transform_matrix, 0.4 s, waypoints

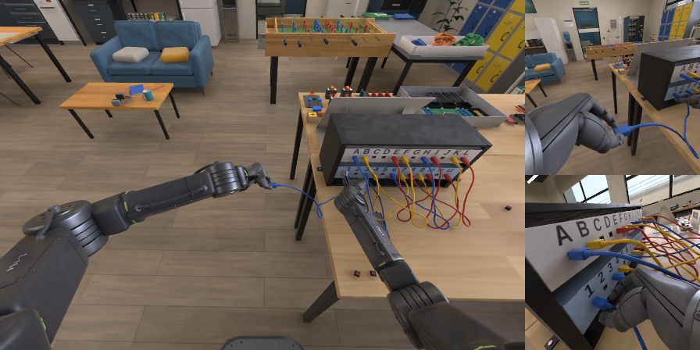R 650 -333 85, 81 12 -58, 15 -99 0, 13, tips 13 22 104, 13 59 105, 6 36 62, -9 34 55, -18 33 49. L 539 -21 197, 2 -59 -81, -100 -3 0, 3, tips 13 -27 104, 13 -48 106, 6 -38 53, -8 -36 47, -18 -35 43. Base. Head 0 48. Camera 134 0 690, 67 0 -75, 0 -100 0
right matrix: 0.571 0.150 0.807 0.650 0.084 -0.989 0.124 -0.333 0.817 -0.003 -0.577 0.085; gripper: 0.013; thumb: 0.013 0.022 0.104; index: 0.013 0.059 0.105; middle: 0.006 0.036 0.062; ring: -0.009 0.034 0.055; little: -0.018 0.033 0.049
left matrix: 0.028 -0.999 0.021 0.539 -0.810 -0.035 -0.586 -0.021 0.586 -0.001 -0.810 0.197; gripper: 0.003; thumb: 0.013 -0.027 0.104; index: 0.013 -0.048 0.106; middle: 0.006 -0.038 0.053; ring: -0.008 -0.036 0.047; little: -0.018 -0.035 0.043
base: 0.000 0.000 0.000
head: -0.001 0.839

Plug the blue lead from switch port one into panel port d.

right matrix: 0.571 0.150 0.807 0.631 0.084 -0.989 0.124 -0.331 0.816 -0.003 -0.577 0.093; gripper: 0.012; thumb: 0.013 0.022 0.105; index: 0.013 0.057 0.105; middle: 0.006 0.037 0.062
left matrix: 0.027 -0.999 0.021 0.538 -0.810 -0.035 -0.586 -0.021 0.586 -0.001 -0.810 0.197; gripper: 0.000; thumb: 0.016 -0.045 0.098; index: 0.016 -0.031 0.099; middle: 0.006 -0.038 0.052
